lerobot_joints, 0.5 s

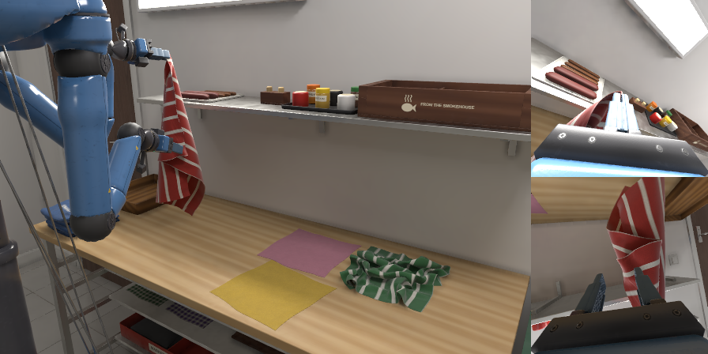R joints -28 -15 139 -17 -59 15, 480 -65 381, 90 20 -40, -22 98 0, 52. L joints -28 34 139 -14 -91 -152, 570 20 682, 96 -23 -14, -15 -89 43, 2. Torso joints 841. Base. Camera -539 -1097 724, 80 52 -30, 54 -84 -2
{"right_j1.pos": -28.1, "right_j2.pos": -15.1, "right_j3.pos": 138.6, "right_j4.pos": -16.8, "right_j5.pos": -58.9, "right_j6.pos": 15.3, "right_grip.pos": 55, "left_j1.pos": -27.7, "left_j2.pos": 33.7, "left_j3.pos": 138.6, "left_j4.pos": -14.2, "left_j5.pos": -90.5, "left_j6.pos": -152.2, "left_grip.pos": 2, "t1.pos": 840.7, "forward.pos": 0.0, "left.pos": 0.0, "turn_left.pos": 0.0}

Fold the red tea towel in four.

{"right_j1.pos": -19.5, "right_j2.pos": -12.9, "right_j3.pos": 140.6, "right_j4.pos": -0.3, "right_j5.pos": -66.5, "right_j6.pos": 0.7, "right_grip.pos": 55, "left_j1.pos": -22.3, "left_j2.pos": 33.1, "left_j3.pos": 139.9, "left_j4.pos": -1.8, "left_j5.pos": -90.8, "left_j6.pos": -154.1, "left_grip.pos": 0, "t1.pos": 840.8, "forward.pos": 0.0, "left.pos": -0.1, "turn_left.pos": 0.0}
